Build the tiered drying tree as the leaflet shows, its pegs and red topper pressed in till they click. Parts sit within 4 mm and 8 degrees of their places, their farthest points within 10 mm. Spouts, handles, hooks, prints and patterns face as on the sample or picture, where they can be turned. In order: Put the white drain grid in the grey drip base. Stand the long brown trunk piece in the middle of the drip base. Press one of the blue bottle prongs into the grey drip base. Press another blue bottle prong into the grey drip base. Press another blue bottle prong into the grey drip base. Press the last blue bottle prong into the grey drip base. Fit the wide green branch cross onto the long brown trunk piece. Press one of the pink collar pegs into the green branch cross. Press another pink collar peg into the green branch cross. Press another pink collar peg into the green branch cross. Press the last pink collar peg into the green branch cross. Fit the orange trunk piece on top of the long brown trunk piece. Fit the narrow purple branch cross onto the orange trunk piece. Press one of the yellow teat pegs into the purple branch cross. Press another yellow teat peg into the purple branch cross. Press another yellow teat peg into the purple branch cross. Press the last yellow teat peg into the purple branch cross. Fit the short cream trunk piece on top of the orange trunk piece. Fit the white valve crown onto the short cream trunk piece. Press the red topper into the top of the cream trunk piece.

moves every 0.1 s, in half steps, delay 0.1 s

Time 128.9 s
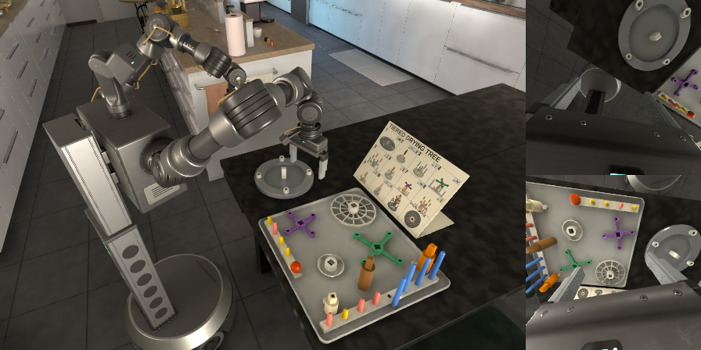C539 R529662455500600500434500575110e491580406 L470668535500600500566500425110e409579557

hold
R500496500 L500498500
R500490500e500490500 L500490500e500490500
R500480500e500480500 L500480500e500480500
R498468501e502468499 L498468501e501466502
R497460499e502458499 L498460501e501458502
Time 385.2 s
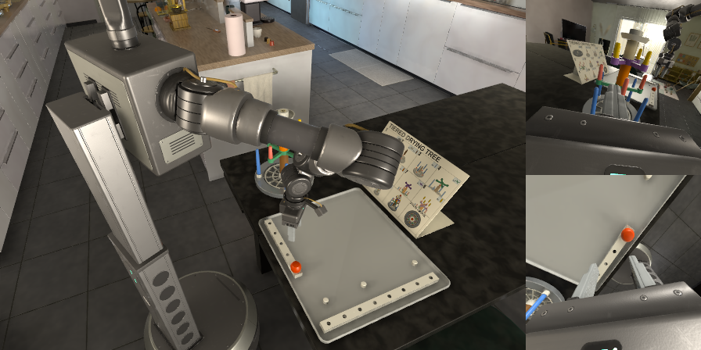C539 R516701419500600499463499407055e551598380 L489679569574500433433500426000e399636578

R503568445502496499500
R502554469
R501532491
hold
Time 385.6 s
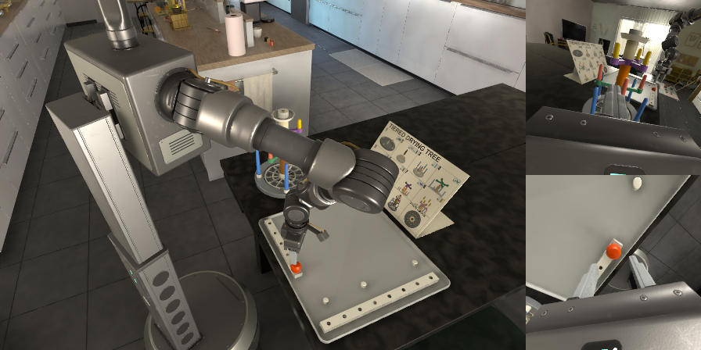C539 R517713409500600500465500406055e545601369 L489679569574500433433500426000e399636578

hold
hold
hold
R500522500
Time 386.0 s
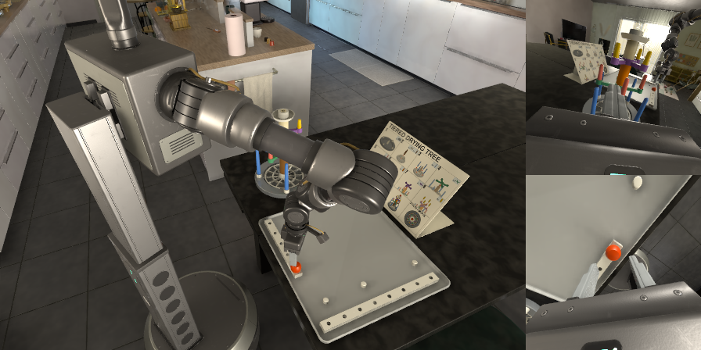C539 R517714409500600500465500406055e544602369 L489679569574500433433500426000e399636578

R500544500
R498564501
R498566501
R498556501
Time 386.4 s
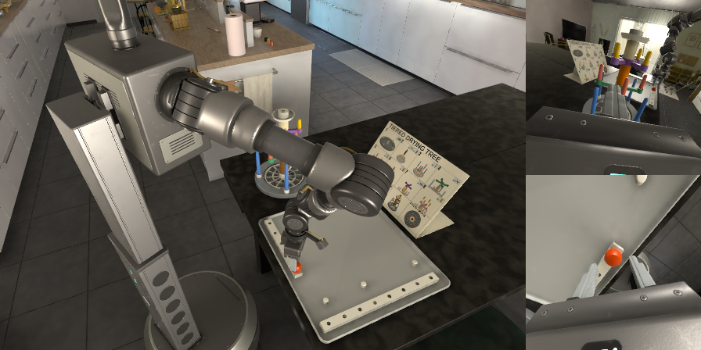C539 R517724409500600500465500406055e545608373 L489679569574500433433500426000e399636578

R500542500
R500522500
hold
hold
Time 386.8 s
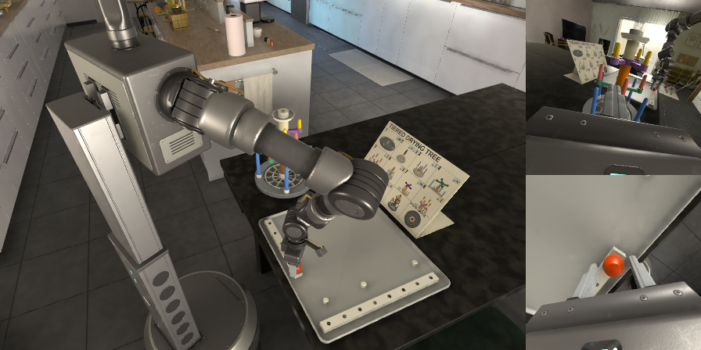C539 R517730409500600500465500406055e544612375 L489679569574500433433500426000e399636578

R500498500500500500460
R500498500500500500460
R500500500500500500460
R499500498500500500461e504498505
hold
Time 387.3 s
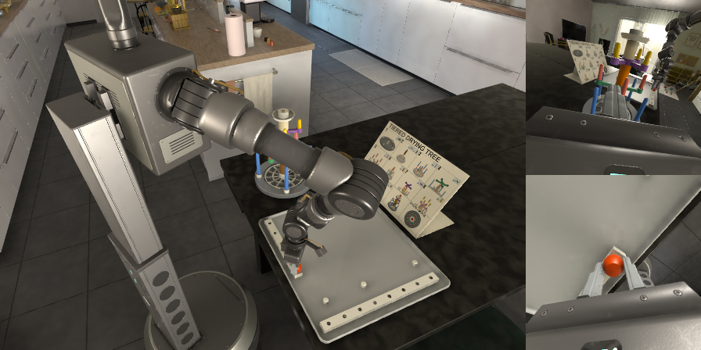C539 R517729409500600500465500406033e544612375 L489679569574500433433500426000e399636578

R500500500
hold
hold
R500478500
